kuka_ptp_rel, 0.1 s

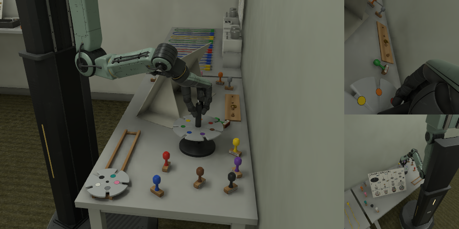R joints 2 -6 115 34 -86 -74, 478 101 157, 22 -4 -97, 30 95 3, 12, tips 20 38 148, 31 70 150, 8 69 149, -14 52 67. Torso joints 798. Base. Camera 962 -879 728, -46 75 -47, 86 52 0

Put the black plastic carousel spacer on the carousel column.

GRIP(10.8)
SET_thumb({thumb_x 0.0, thumb_y -2.5, thumb_z 0.5})
SET_index({index_x 0.1, index_y 2.0, index_z 0.5})
SET_middle({middle_x 0.0, middle_y 1.1, middle_z 0.1})
